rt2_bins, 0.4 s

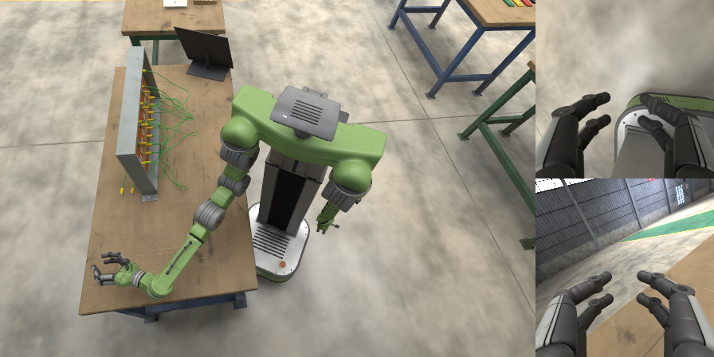R 599 -534 960, 6 -99 -10, -93 -2 -38, 34, tips 18 -25 146, 18 25 147, -18 25 147, -18 -25 146. L -147 275 412, -27 11 -96, 96 1 -27, 40, tips 18 28 147, 18 -28 147, -18 -28 147, -18 28 147. Base. Camera 634 56 2112, -48 -12 -87, -37 93 8

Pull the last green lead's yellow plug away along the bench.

0 57 78 110 171 153 55 186 128 128 128 128 128 128 128 128 128 128 128 128 128 128 128 128 128 128 173 128 128 128 128 128 128 128 128 128 128 128 128 128 128 128
